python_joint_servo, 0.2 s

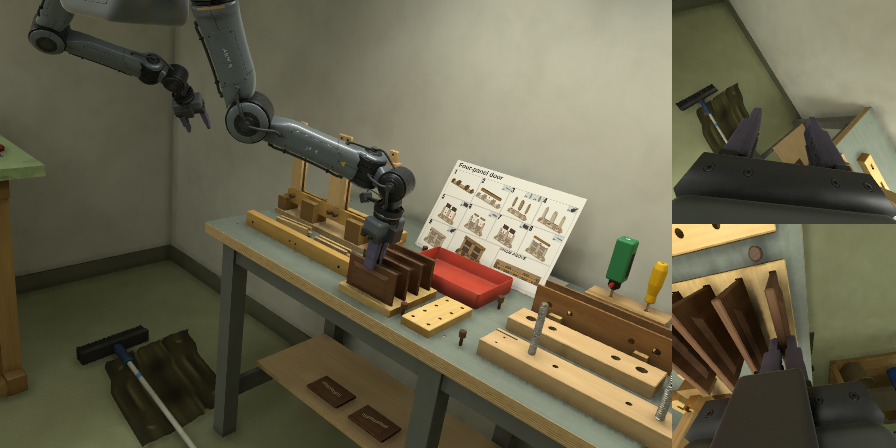R joints 15 2 46 66 29 -84 16, 371 -505 905, 0 16 -99, -100 0 0, 8. L joints -12 48 -18 109 -9 -56 -79, 454 394 1038, 57 23 -79, 68 -67 30, 58. Torso joints 776. Base. Camera -628 -1287 1452, 69 64 -34, 70 -70 12
right.servo_j([0.263, 0.040, 0.805, 1.154, 0.507, -1.466, 0.287])
right.gripper.move(0.008)
left.servo_j([-0.214, 0.841, -0.315, 1.900, -0.159, -0.974, -1.373])
left.gripper.move(0.058)
torso.move(0.776)
base.move(0.000, 0.000, 0.000)

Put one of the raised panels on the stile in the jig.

right.servo_j([0.246, 0.043, 0.774, 1.207, 0.528, -1.518, 0.291])
right.gripper.move(0.000)
